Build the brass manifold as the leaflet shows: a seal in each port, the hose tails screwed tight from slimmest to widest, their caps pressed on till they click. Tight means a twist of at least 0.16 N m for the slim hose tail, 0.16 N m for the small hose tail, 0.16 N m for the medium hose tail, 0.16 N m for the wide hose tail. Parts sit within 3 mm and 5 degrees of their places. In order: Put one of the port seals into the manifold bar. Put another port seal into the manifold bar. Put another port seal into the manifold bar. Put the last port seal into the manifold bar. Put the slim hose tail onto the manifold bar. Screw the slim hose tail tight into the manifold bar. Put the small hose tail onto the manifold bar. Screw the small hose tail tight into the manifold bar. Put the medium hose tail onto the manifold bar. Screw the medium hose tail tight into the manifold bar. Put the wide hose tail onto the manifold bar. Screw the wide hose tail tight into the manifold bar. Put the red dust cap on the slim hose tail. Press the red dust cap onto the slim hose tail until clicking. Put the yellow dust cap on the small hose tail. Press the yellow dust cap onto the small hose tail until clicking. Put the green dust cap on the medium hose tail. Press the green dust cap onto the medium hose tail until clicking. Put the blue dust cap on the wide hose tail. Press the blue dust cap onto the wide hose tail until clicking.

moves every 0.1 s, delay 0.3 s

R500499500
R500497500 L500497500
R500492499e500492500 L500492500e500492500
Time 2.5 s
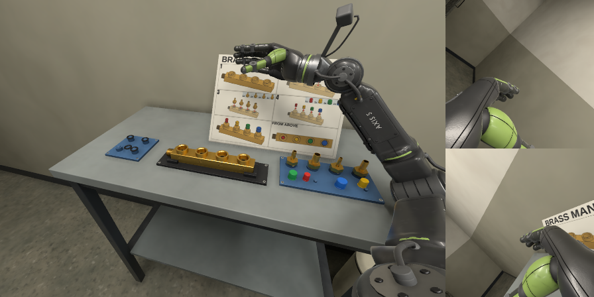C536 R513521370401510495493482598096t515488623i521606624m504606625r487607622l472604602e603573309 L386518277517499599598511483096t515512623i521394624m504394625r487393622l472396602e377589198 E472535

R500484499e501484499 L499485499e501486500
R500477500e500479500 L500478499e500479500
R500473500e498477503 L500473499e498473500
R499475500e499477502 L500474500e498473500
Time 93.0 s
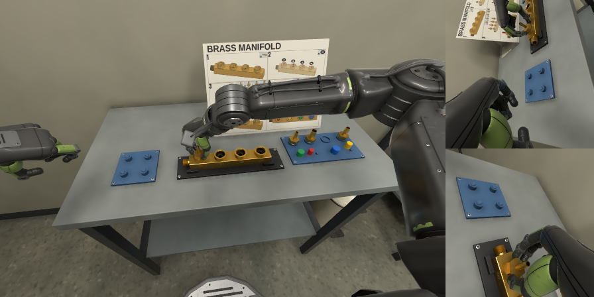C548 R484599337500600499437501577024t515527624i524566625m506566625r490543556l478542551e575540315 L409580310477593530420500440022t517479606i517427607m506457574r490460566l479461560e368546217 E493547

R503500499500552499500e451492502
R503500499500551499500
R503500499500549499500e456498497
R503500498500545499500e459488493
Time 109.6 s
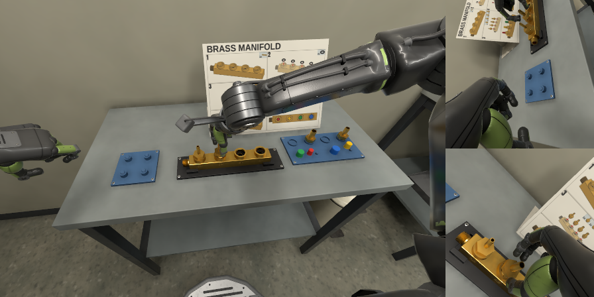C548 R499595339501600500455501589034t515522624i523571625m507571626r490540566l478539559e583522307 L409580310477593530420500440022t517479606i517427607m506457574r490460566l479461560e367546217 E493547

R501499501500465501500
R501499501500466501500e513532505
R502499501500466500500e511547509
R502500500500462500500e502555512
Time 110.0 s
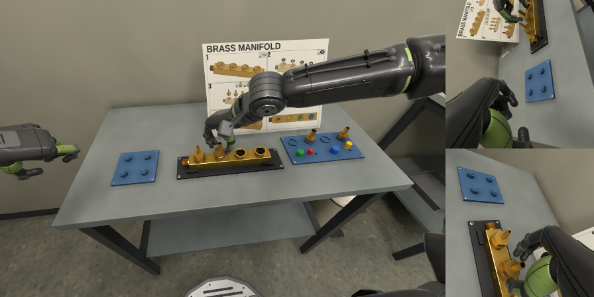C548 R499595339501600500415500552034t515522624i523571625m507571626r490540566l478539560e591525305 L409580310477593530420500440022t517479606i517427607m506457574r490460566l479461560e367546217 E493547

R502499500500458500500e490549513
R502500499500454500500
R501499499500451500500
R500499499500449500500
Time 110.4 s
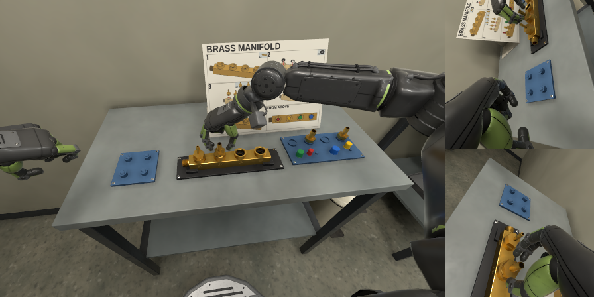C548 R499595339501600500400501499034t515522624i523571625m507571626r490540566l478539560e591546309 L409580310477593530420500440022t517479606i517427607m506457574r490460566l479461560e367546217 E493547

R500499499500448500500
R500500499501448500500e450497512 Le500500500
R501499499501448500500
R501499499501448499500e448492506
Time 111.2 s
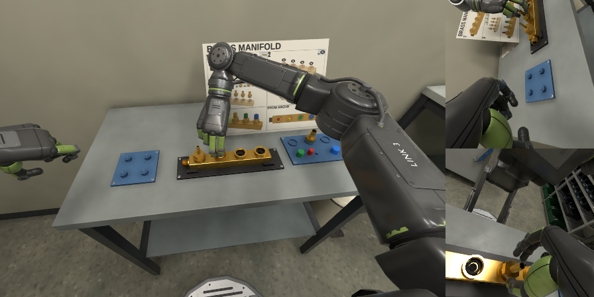C548 R499595338498600500495500400034t515522624i523571625m507571626r490540566l478539560e556549318 L409580310477593530420499440022t517479606i517427607m506457574r490460566l479461560e368546216 E493547

R502499500501490499500
hold
hold
Rt500502500i500498500m500497499
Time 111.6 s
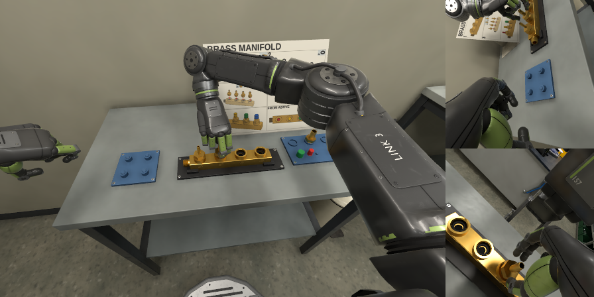C548 R500595338499600500532500405034t515522624i523571625m507571626r490540566l478539560e547543318 L410581310477593530420500440022t517479606i517427607m506457574r490460566l479461560e368546217 E493547

Rt500505500i500495500m500494499
hold
Rt500504500i500495500m500495500
Rt500504500i500495500m500496500
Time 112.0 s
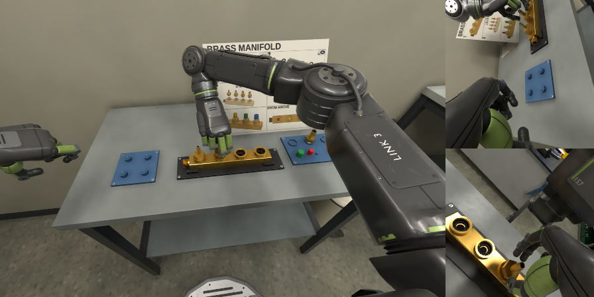C548 R500595338500600500532500405030t515524624i523569625m507568625r490540566l478539560e547543318 L410581310477593530420500440022t517479606i517427607m506457574r490460566l479461560e368546217 E493547

Rt500504500i500495500m500496500
Rt500504500i500495500m500496500
Rt500504500i500495500m500496500
Rt500504500i500495500m500496500
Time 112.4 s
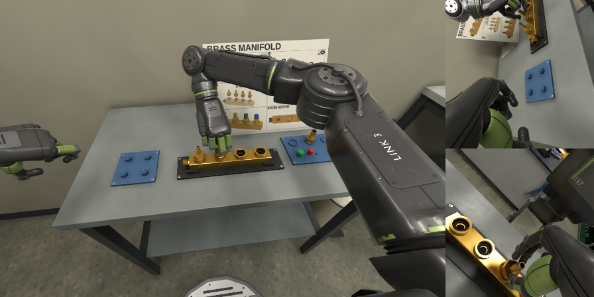C548 R500595338500600500532500405018t515529624i523562625m506562625r490540566l478539560e547543318 L410581310477593530420500440022t517479606i517427607m506457574r490460566l479461560e368546217 E493547

Rt499504500i500495500m500495500
Rt499504500i500494500m500495500
Rt500505500i500494500m499500500
Rt500503499i500498499m500499499
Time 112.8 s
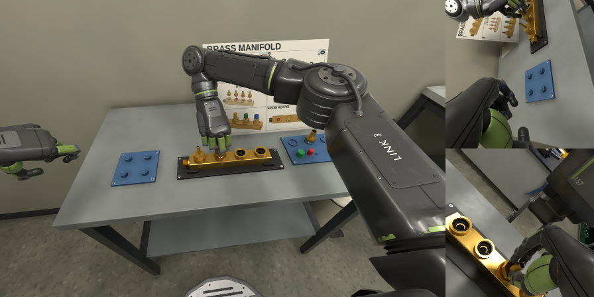C548 R500595338500600500532500405008t515534624i524556626m507558625r490540566l478539560e547543318 L410581310477593530420500440022t517479606i517427607m506457574r490460566l479461560e368546217 E493547

Rt501508497i499498498m500497498r500500498l501500498
Rt501510496i499497497m500494497r500500497
R501499499500508500500l501501497e502498500
R501499498500520500500i499495498r500500497
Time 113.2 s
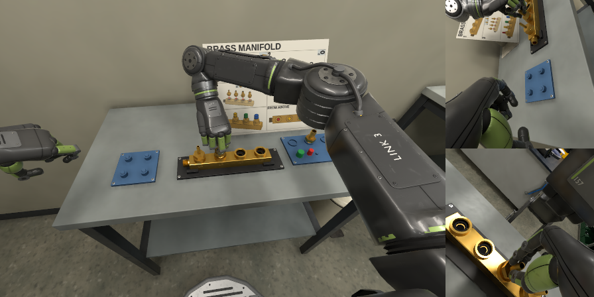C548 R500595339500600500532500405006t515535624i524554626m506557625r490540566l478539559e547543318 L410581310477593530420500440022t517479606i517427607m506457574r490460566l479461560e368546217 E493547

R501498498501534500500r500500497l501500498
R501499499501546501500i499496499r500500497l500500498e537500501
R501499499500553501500t502510497r500500497l500500498
R501498499500555501500e551495494
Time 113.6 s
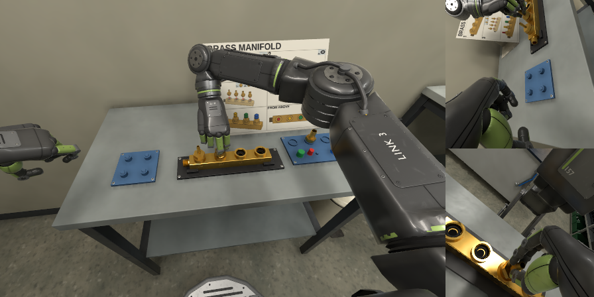C548 R500595339500600501505501400004t514536624i524553625m506556625r490540562l479540556e553543318 L410580310477593530420500440022t517479606i517427607m506457574r490460566l479461560e368546217 E493547

R501499499500556501500t504511497i498496499m499493498r500501497l500501498
R501499499500555500500t504512496i498495498m499492497l500501498e549489486
R500499500500555500500t504513496l500501498
R501499500500555501500i499494498r499501499l500501498e536475481
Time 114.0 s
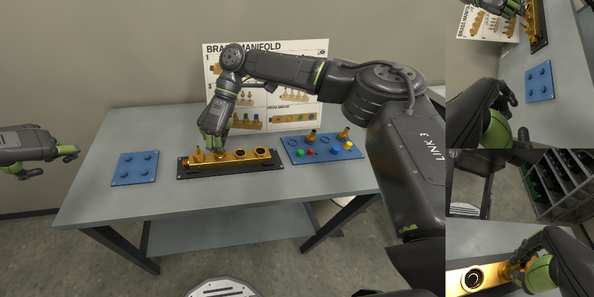C548 R499595339501600501431501427003t514536624i524553625m506557625r490540559l479540554e573541316 L409580310477593530420500440022t517479606i517427607m506457574r490460566l479461560e367546217 E493547

R501499500501550501500i499495498
R501499500501542501500t503512496r500501499
R500499500500538501500t503513496i498494498r500501499e498459485
R500499500500532500500t503510497i498495498m500494497e485452485
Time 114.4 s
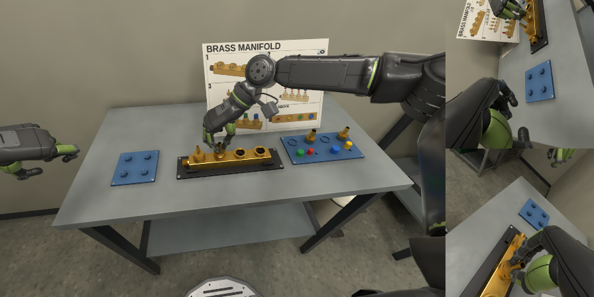C548 R499595339501600500400501498003t514537624i524553625m506556625r490541557l478542551e588531308 L409580310477593530420500440022t517479606i517427607m506457574r490460566l479461560e367546217 E493547

R500499500500525500500t503509498i498496499m500495498r500502499
R501499500500521500500e471457485
R501499500500520500500t504510497
R502500500500520500500e459460482
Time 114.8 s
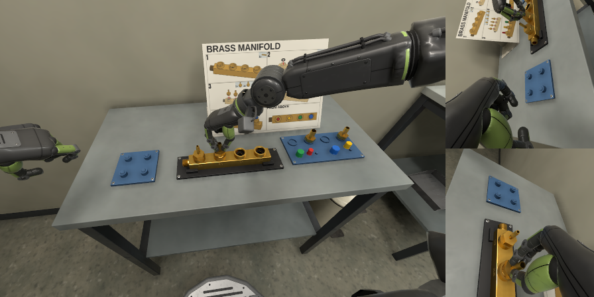C548 R499595339500600500410500543003t514536624i524553625m506555625r490542556l478542551e584513302 L409580310477593530420500440022t517479606i517427607m506457574r490460566l479461560e367546217 E493547

R502500500500521500500t503511496i499495498m500494497e469474487
R502500500499524499500t503509497m500495497e488493496
R502500500500526500500e502507506
R502499500501527501500e506514511
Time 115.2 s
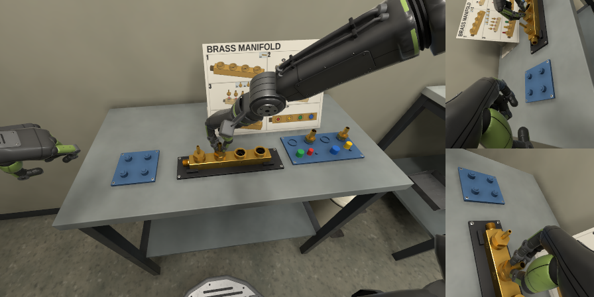C548 R500595339500600500426500567003t515536624i523554626m506556625r490544556l478542551e570498296 L409581310477593530420500440022t517479606i517427607m506457574r490460566l479461560e368546217 E493547

R502499501501530500500t503511497i498494498m500493497e502516514
R502499501500539500500t503509497i498495498m500494498e492519517
R502499501500549500500t503511496i498494497m500494497
R502499501500555500500t503513496i498493497m500493497e464513515
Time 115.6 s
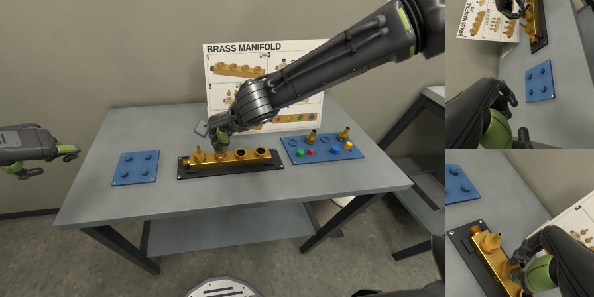C548 R499595339500600500459500591003t515536624i524554625m506556625r490544556l478542551e571502299 L410580310477593530420500440022t517479606i517427607m506457574r490460566l479461560e367546217 E493547

R501498500500555500500t502514495e468529522
R502498500500556500500e468530520
R502499500499556500500
R502498499499555500500
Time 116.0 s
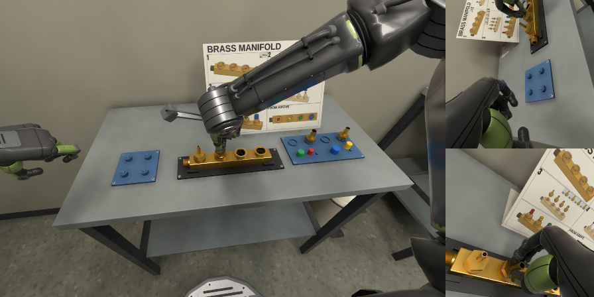C548 R500595339499600500533500594004t515536624i523553625m507555625r490544556l478542551e560510307 L410580310477593530420500440022t517479606i517427607m506457574r490460566l479461560e368546217 E493547

R501498499500553500500
R501498499500546500500
R501498499500536500500e482510501
R501498499500521500500
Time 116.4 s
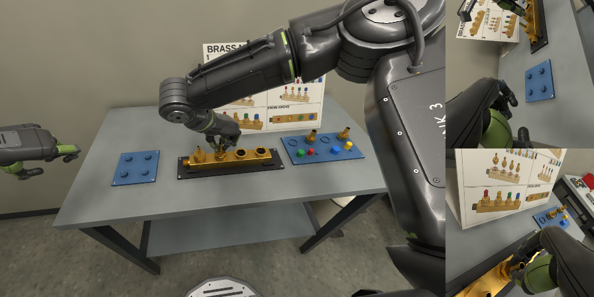C548 R500595339499600500591501541004t515535624i523553625m507555625r490544556l478542551e546519311 L410581310477593530420500440022t517479606i517427607m506457574r490460566l479461560e368546217 E493547

hold
hold
R502498499499499501500t503509498i499497499m499496498
R502499499499497501500t501503499i500499499m500498499
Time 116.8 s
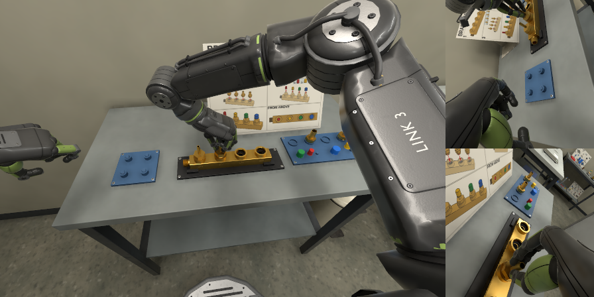C548 R500595339500600501600500508003t514535624i523553625m507555625r490544556l478542551e541521311 L410580310477593530420500440022t517479606i517427607m506457574r490460566l479461560e368546217 E493547

R502499498500487500500t500499500i500501500m500501500
R501498498500475500500t500497500i500503500m501504500
R501499499500462501500t500496500i500505500m500506500e516487497
R501499499500451501500t500495500i500509500m500507500r500498504l500498504
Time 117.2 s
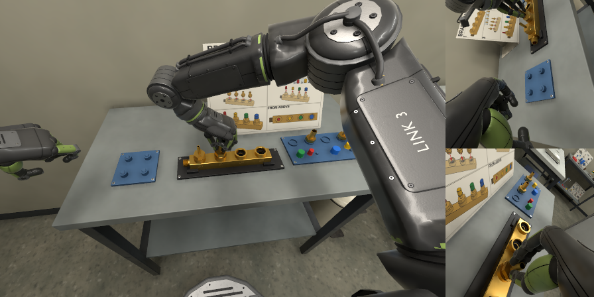C548 R500595339500600500599500517005t515534624i524554625m506555625r490544556l478542551e542521311 L410580310477593530420500440022t517479606i517427607m506457574r490460566l479461560e368546217 E493547

R501499499500446500500t500499500l500499503
R501499499500445500500i500504500m500502500r500498507l501498506e538491496
R501499499500445500500r500499504l500500503
R501499499500445500500r500500504l500500503e548500495
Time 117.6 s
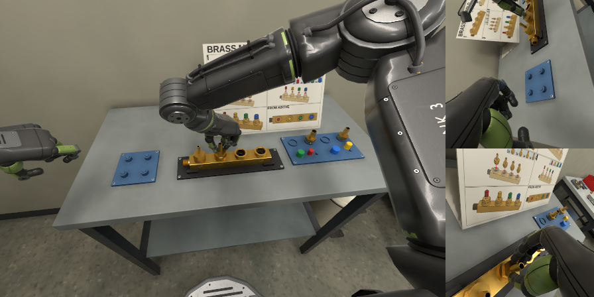C548 R500595339500600500567500575018t515529624i524562625m507563625r490542559l478540553e552516310 L410581310477593530420500440022t517479606i517427607m506457574r490460566l479461560e368546217 E493547

R501499499499446501500r500500502l500500502
R501499499499447501500r500500502e549510493
R501500499500452501500r500500502
R501500499500458501500l500500501e529504491
